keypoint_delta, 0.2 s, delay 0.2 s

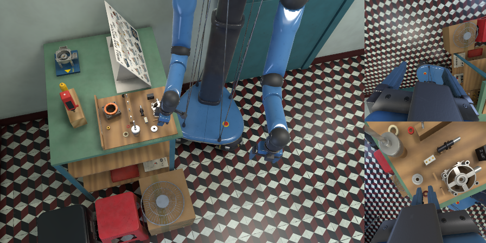R -56 1292 665, -23 97 0, 5 1 100, 16. L 411 1215 453, 0 100 0, -99 0 15, 94. Base. Camera 1356, 4 89 46, 100 -4 0

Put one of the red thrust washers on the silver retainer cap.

R408459519497499502496500493 L500500500 B500500500
